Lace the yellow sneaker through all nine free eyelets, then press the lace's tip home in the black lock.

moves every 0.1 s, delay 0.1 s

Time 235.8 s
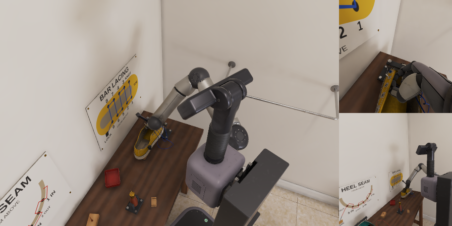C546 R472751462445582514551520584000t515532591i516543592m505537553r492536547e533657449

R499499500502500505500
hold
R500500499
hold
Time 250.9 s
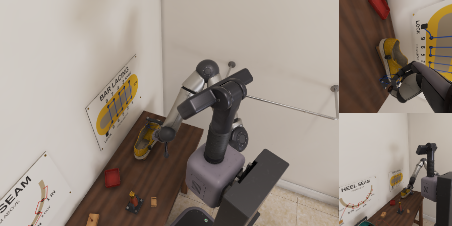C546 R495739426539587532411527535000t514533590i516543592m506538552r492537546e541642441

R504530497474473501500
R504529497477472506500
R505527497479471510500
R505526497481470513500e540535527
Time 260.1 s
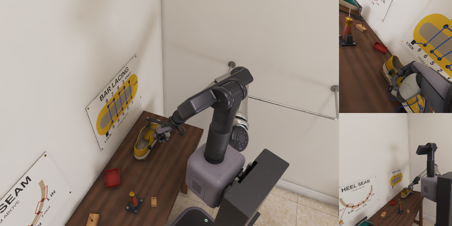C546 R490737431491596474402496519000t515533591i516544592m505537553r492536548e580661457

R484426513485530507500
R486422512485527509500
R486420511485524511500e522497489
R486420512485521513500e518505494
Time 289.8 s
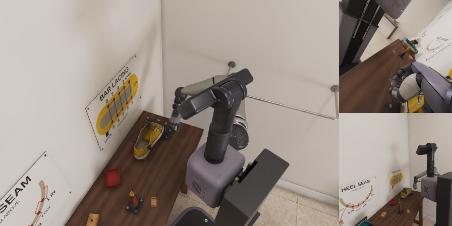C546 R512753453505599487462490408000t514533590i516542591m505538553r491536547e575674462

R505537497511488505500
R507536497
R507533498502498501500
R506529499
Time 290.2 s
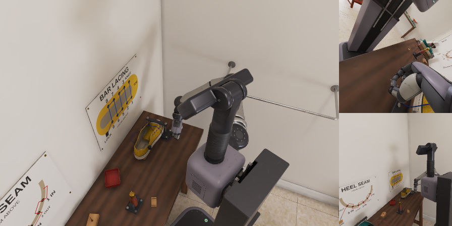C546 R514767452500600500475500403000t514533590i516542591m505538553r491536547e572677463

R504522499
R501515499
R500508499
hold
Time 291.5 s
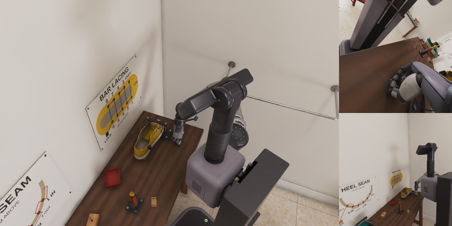C546 R516775452500600500475500403000t514530590i516545591m505538553r491536547e571681464

Rt500485501i498517500m500499504
Rt500487501i498513500m500499506r501499505
Rt500492499r501499504
Rt500500499i500500499m500500505r501499505
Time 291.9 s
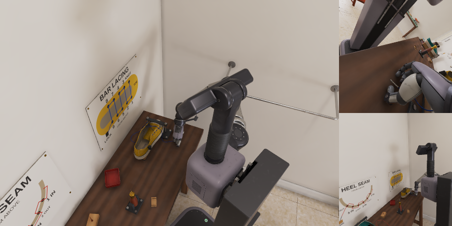C546 R516775452500600500475500403022t514516591i514563591m505537559r491535552e571681464

Rt500509498i501492498m500500501r500499501
Rt501514497i502487497m500500497r500500498
Rt501513497i502488497m500500497
Rt501508498i501493498m500500497
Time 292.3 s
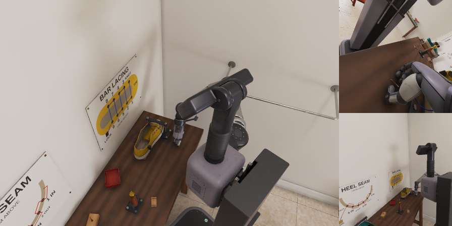C546 R516775452500600500475500403010t514524588i515555589m505537560r492534553e571681464

Rt500494502i499504503m500500504r500500503
R499499499t500493503m500499503
R498497499
R494497500m500500501
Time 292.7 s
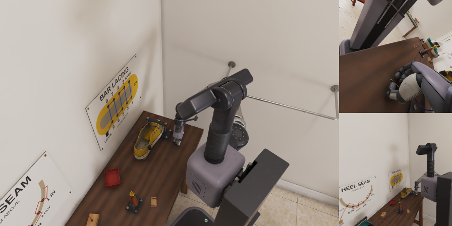C546 R515775452500600500475500403011t514522590i514556591m505536561r492534555e571681464

R489497500i500501501
R487498501
R488499501
R492499500
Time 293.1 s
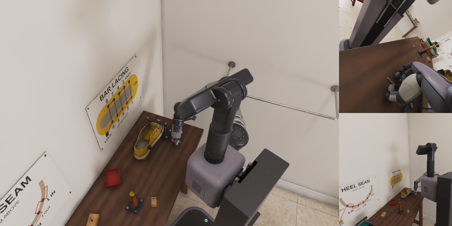C546 R512774453500600500476500403013t514521590i514557592m505536562r492534555e567681464

hold
hold
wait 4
R500501500500501500500t500501500i500498499
R501502500501503500500t500506498i501494497m500500499r500500499
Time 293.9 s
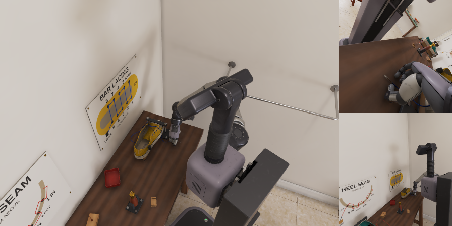C546 R511774453500600500475500403013t514521590i514557592m505536562r492534555e567681464

R501502500501505500500t500502500i500498499m500500501r500499500
R501501500t500506498i501494498m500500499r500500499
R500501500500503500500t500500501i500500501m500500501r500500501
R500500499t500502500i500498500m500501500r499500500
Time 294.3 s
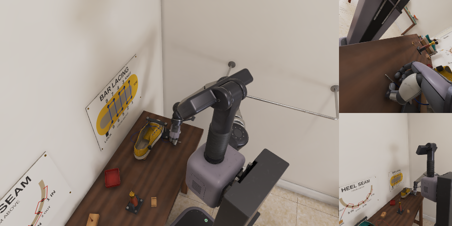C546 R511775453500600501471500404006t514526589i515553590m505536562r492534555e568681464

Rt501507498i501493498m500500498r500500498
Rt500501500i500499500m500500501r500499500
Rt501505498i501494498m500500499r500500499
Rt501509496i502491496m500500497r500500498
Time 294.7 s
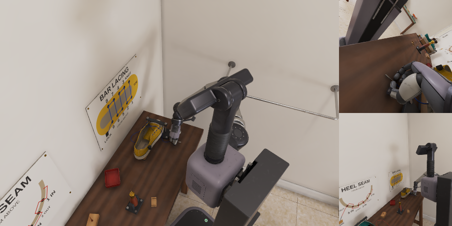C546 R511775453500600500470500405001t515529589i516549589m505536561r492533554e568681464

Rt500502502i500498502m500500501r500500501
Rt499500503i499499503m500500502
Rt499500503i499499503
Rt499501502i500497501
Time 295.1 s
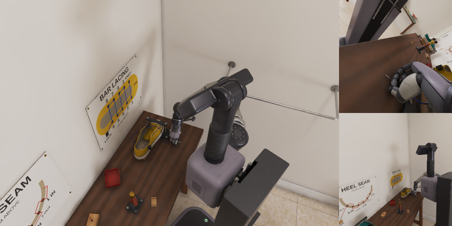C546 R511775453500600500470500405000t515534589i516546591m505536562r492533555e568681464

R500501500t499502502
hold
Ri500499499
Rt500503498i501494496m500500499r500501499
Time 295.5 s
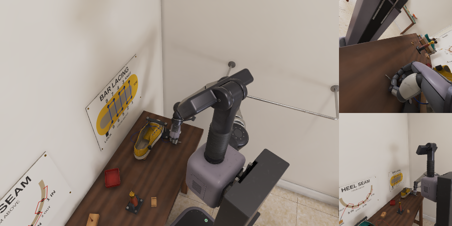C546 R511774453500600500470500405000t515535590i516545592m505536562r492533555e568681464

Rt501508495i502489493m500500497r500500498
Rt502511493i503486490r500500497
Rm500500497
Rm500500497r500500498
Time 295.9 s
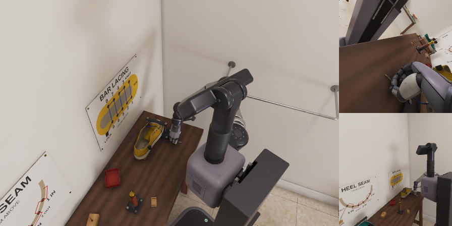C546 R511774453500600500470500405000t515535589i516543591m505536560r492534553e568681464

Rt502510494i502489493r500500498
Rt501507496i501492495m500500497r500500498
Rt501504498i501495497r500500498
Rt500501499i500496498m500501499r500501499
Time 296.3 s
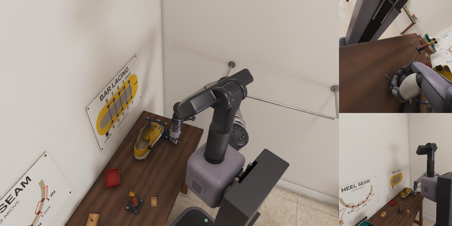C546 R511774453500600500470500405000t515535589i517543591m505536556r492534551e568681464

Rm500500501r500501500
Rm500500502r500501501
Ri501497499
Rm500500502r500500501
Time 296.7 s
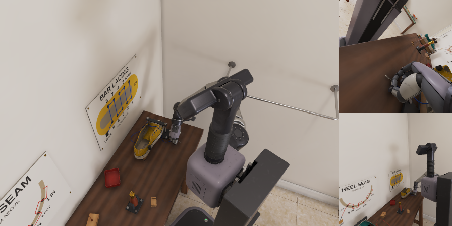C546 R511775453500600500470500405000t514534589i516543591m505536557r492535551e568681464

Rr500500501
hold
Rt501503499i500496498
hold
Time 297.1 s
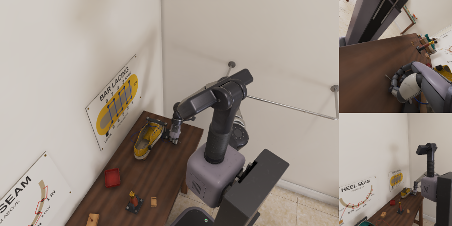C546 R511775453500600500470500405000t514534589i517543591m505537558r492535552e568681464

Rt501504499i500495497m500500499
Rt501505499i501494497r500500499
Rt501505498
R500500499t501506498i501493496m500500499
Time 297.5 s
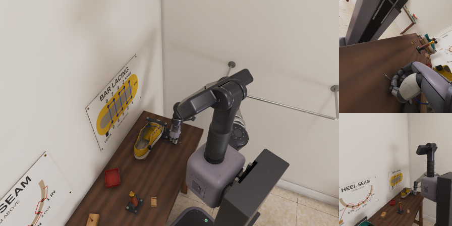C546 R511775453500600500470500405000t514535589i516543591m505537558r492535551e568681464

R500500499t501507497i501492495r500500499
Rm500500499
Rt501506497i499494496
Rt501503499i499497498
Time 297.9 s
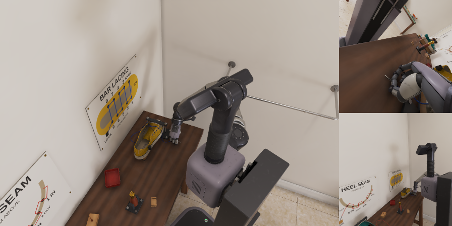C546 R511774453500600500470500405000t514535589i517542591m505537557r492535550e568681464

R499499499m500500501r500500501
hold
Rm500500502
Ri501496498m500500501
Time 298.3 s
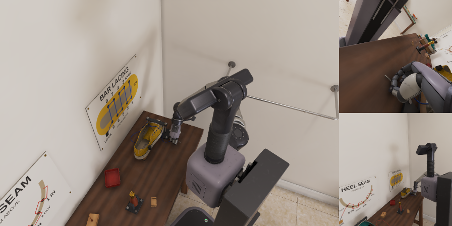C546 R511774453500600500470500405000t514535589i516543591m505536557r492535551e568681464

R500500499t501502499i501497498r500500501
R500501500t501496500i500504500m500500502r500499502
R500502500t500489501i498512501m500500504r500499503
Rt500486502i498515500r500499504
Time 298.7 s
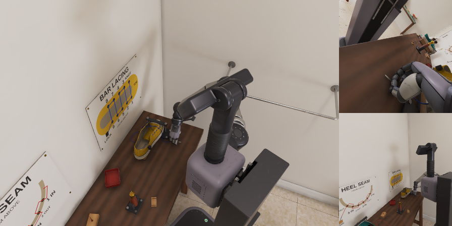C546 R511775453500600500470500405000t514532589i516546591m506536560r492534553e568681464

Rt500486503i498512500m500500503
Rt500493501i499509501
Rt500496500
Ri499504501
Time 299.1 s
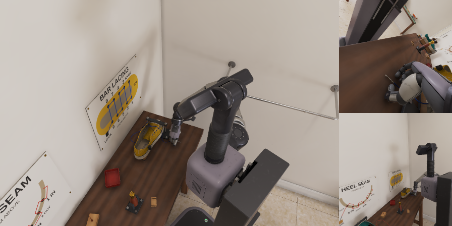C546 R511775453500600500470500405014t514521591i515558591m505536562r492534556e568681464

Rt500499500i499503501
Rt500501500i499500500
Rt501506499i501495499m500500498r500500498
Rt501510497i502491497m500500497
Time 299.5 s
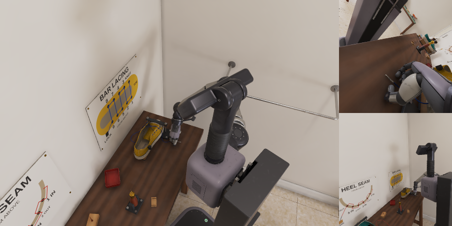C546 R511775453500600500470500405013t514521590i514558591m505536562r492534555e568681464

Rt501511496i502490496r500500497
Rt500497501i499503502m500500501r500500501
hold
R500497499
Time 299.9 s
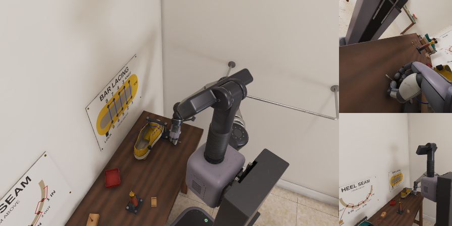C546 R511775453500600500470500405007t515525589i515554590m506536561r492533555e568681464

R500497499i499505501
hold
Ri500501500
hold
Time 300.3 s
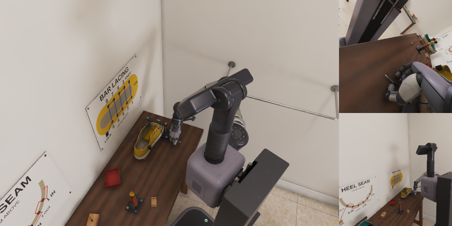C546 R511774453500600500470500405013t514521590i514558591m506536562r492534555e568681464

hold
hold
hold
hold
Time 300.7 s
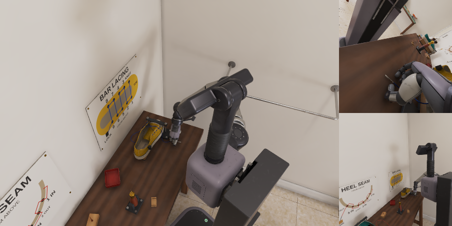C546 R511774453500600500470500405013t514521590i514558591m506536562r492534555e568681464

R500500499500502499500t500501500i500499500
R500501499500504499500t500505498i501495498m500500499r500500499
Rt500505500i500495500m500500501r500500501
R501500499500502500500r500500501
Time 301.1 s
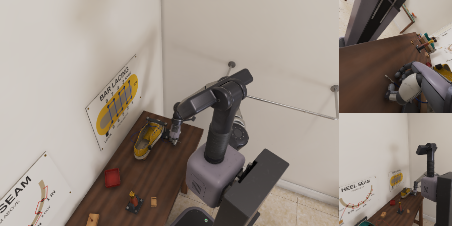C546 R511775453501600500467500406008t515525590i515554590m506536562r492534555e568681464

Ri500496501r500500501
Ri500496501
Rt500501500i501495500
Rt500502500i501495500
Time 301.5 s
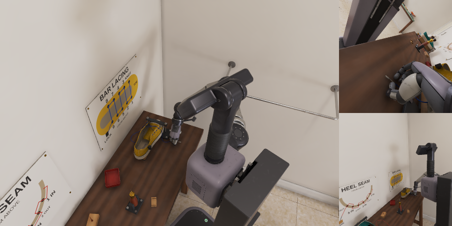C546 R511775453500600500467500406004t514527590i515550592m506536563r492534556e569681464

Rt500503500i501495500
Rt500503500i500495500
Rt500504500i500496500
Rt500504500i500497500
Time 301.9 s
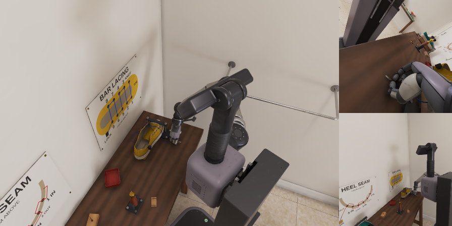C546 R511775453500600500467500406000t515530591i516544591m506536563r492534556e569681464

Rt500504500
Rt500504500
Rt501503498i501497498m500500499r500500499
Ri501496498m500500498r500500498
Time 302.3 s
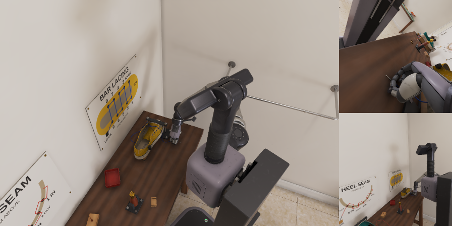C546 R512775453500600500467500406000t515532591i516544592m506536563r492534556e569681464

Rt501504497i501495497
Ri501495497m500500498r500500498
Rt500505497i501494497m500500498r500500498
hold
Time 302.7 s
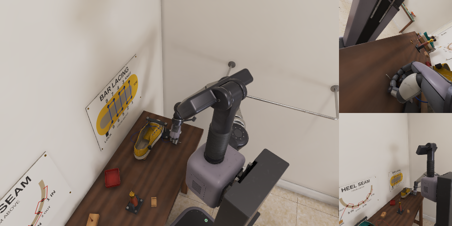C546 R511775453500600500467500406000t515532590i517543591m506536560r492534553e569681464

Rt500507496i500494496m500500498r500501498
hold
Rt500508496i500493495m500500498r500501498
hold
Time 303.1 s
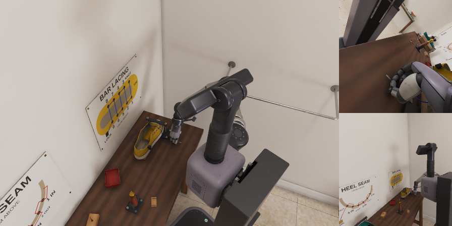C546 R512775453500600500467500406000t515532590i516543591m506536558r492535551e569681464

Rt501510495i501491494m500500498r500500498
hold
Rt501510494i500490493m500501498r500501499
hold
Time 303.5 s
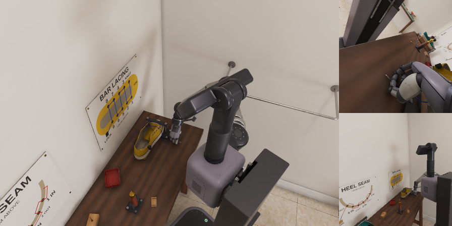C546 R512775453500600500467500406000t515532590i517543591m506537556r492535549e569681464

Rt501512493i501489492r500501499
hold
Rt502513492i502488491m500500499r500500499
hold
Rt503514491i503487490m500500498r500500499
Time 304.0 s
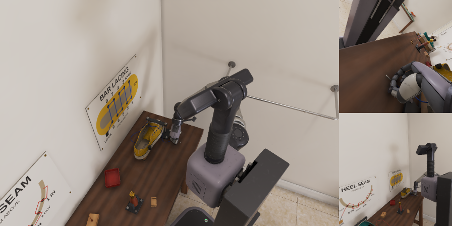C546 R512775453500600500467500406000t514532590i516543592m506537555r492536548e569681464

hold
hold
R499493499
R499485499
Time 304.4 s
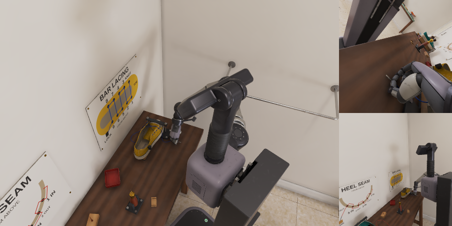C546 R512775453500600500467500406000t514532590i516543592m506537553r492536548e569680464

R498475500499499502500
R497467500498498503500
R493456502495497506500
R489448503492496508500
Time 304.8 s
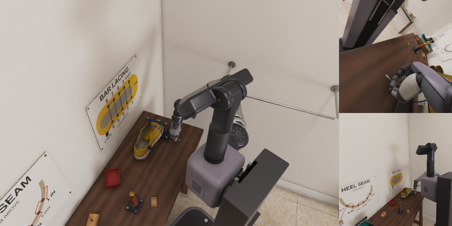C546 R511766453498600499468498405000t514532590i516543592m506537553r492536548e573676463

R483445505490497507500
R477447507489499504500
R467453510490503501500
R459459513491505500500
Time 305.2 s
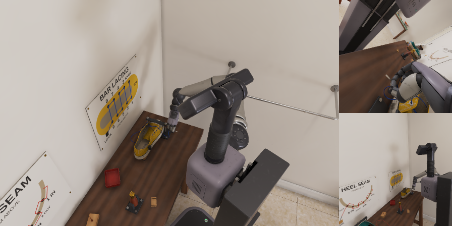C546 R504747455491599487471485406000t514532590i516543592m506537553r492536548e572673462

R456467514493507500500
R457475513494507500500
R458485509496508499500
R459494505497507499500
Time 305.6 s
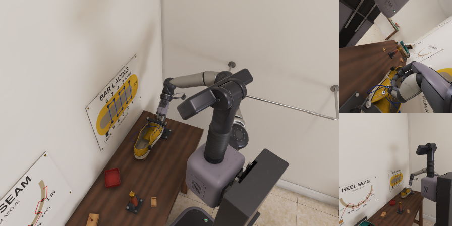C546 R489736460490597479464477410000t514532590i516543592m506537553r492536548e560672462

R463502495495504497500
R469509486493501495500
R477513482493499494500
R485515483494498495500
